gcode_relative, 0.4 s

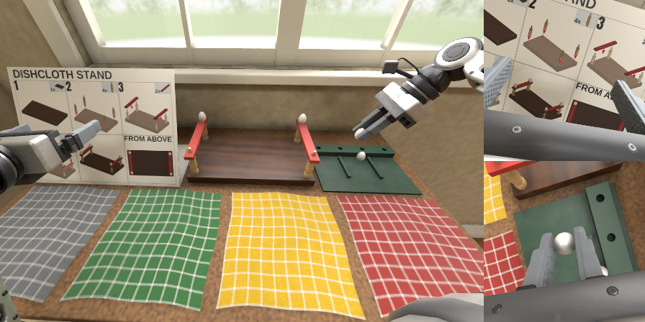R 420 -452 130, 22 49 -84, 91 -41 1, 22. L 507 202 217, 96 -17 -21, -18 -98 0, 110. Base. Head -18 42. Camera 119 -26 407, 71 -23 -67, -31 -95 0

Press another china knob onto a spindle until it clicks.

T1 G91 G1 X14.8 Y47.6 Z17.7 A0.4 B-0.2 C-13.5 S0.0
